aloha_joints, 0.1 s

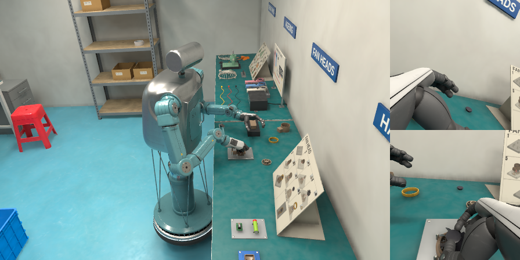R joints 23 22 -60 121 -8 -70 91, 402 17 35, 12 56 -82, 98 -19 1, 12, tips 19 27 106, 18 64 106, 7 45 63. L joints -5 27 -12 123 25 -22 64, 470 140 126, 44 -82 -37, -90 -39 -21, 73, tips 15 -3 124, 24 -91 125, 7 -91 126. Torso joints 283. Base. Camera 649 -1467 1045, -29 82 -50, 95 30 -7
[-0.090, 0.466, -0.212, 2.154, 0.443, -0.386, 1.123, 0.76, 0.015, -0.003, 0.124, 0.024, -0.091, 0.125, 0.007, -0.091, 0.126, 0.402, 0.386, -1.045, 2.113, -0.136, -1.217, 1.591, 0.13, 0.019, 0.027, 0.106, 0.018, 0.064, 0.106, 0.007, 0.045, 0.063, 0.283, 0.000, 0.000, 0.000]

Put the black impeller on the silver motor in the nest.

[-0.090, 0.465, -0.210, 2.159, 0.442, -0.390, 1.124, 0.77, 0.015, -0.002, 0.124, 0.024, -0.092, 0.125, 0.007, -0.091, 0.126, 0.403, 0.378, -1.043, 2.120, -0.131, -1.249, 1.583, 0.00, 0.019, 0.029, 0.106, 0.018, 0.061, 0.106, 0.007, 0.045, 0.063, 0.282, 0.000, 0.000, 0.000]
